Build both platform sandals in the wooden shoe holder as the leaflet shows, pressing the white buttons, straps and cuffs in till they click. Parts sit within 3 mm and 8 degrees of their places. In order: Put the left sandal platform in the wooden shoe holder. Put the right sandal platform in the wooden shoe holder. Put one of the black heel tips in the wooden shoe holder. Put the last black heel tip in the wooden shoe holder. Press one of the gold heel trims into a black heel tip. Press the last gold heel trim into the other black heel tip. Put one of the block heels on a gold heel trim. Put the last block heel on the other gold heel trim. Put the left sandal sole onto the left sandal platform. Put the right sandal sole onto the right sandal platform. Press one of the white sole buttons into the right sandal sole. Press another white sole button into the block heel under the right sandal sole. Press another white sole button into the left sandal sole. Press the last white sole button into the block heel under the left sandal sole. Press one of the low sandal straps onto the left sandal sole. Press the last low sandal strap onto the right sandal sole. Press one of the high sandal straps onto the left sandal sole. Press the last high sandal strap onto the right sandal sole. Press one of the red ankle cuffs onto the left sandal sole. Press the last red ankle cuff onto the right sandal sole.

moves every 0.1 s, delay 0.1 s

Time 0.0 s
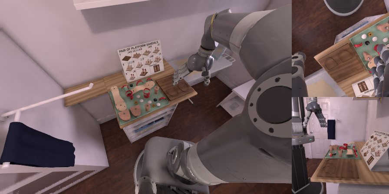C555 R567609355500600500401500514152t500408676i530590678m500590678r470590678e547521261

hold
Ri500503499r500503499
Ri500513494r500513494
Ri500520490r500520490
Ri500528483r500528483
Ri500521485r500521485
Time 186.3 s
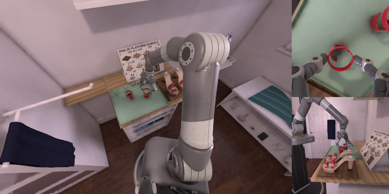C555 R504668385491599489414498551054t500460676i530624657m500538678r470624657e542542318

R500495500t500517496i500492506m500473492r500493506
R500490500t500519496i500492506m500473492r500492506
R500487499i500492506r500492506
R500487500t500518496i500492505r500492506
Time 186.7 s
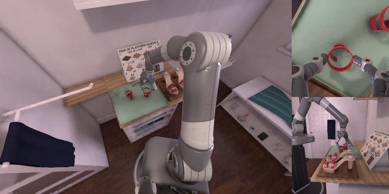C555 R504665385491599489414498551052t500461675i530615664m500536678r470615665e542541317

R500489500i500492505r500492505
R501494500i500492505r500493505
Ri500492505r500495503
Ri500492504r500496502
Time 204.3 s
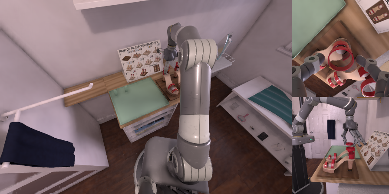C555 R547642426500600503533497595070t500452675i530621660m500546678r470622659e544551327

R504475491499500500500
R508465483
R510461476499500500500
R511461473498500500500i500505496
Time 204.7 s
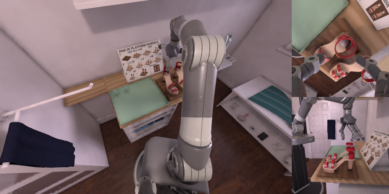C555 R549630420500600502532498595070t500452675i530622660m500546678r470625657e545546322

R511464474
R508473482i500502498
R505483489498500500500
R503492495
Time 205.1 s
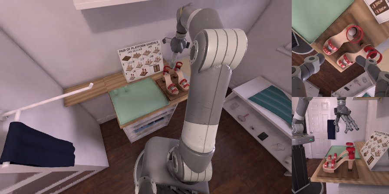C555 R553616411500600501532499595070t500452675i530625657m500546678r470625657e546538312

hold
hold
hold
hold
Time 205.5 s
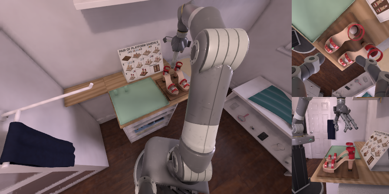C555 R554615410500600500532500595070t500452675i530625657m500546678r470625657e547537312

hold
hold
hold
hold
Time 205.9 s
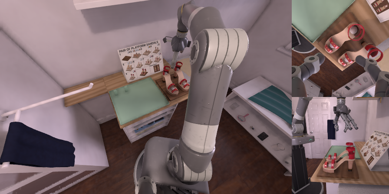C555 R554615410500600500532500595070t500452675i530625657m500546678r470625657e547537312

hold
hold
hold
hold
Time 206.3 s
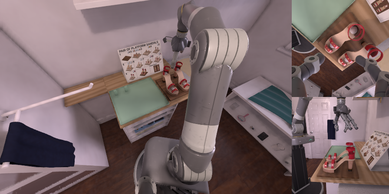C555 R554615410500600500532500595070t500452675i530625657m500546678r470625657e547537312

done
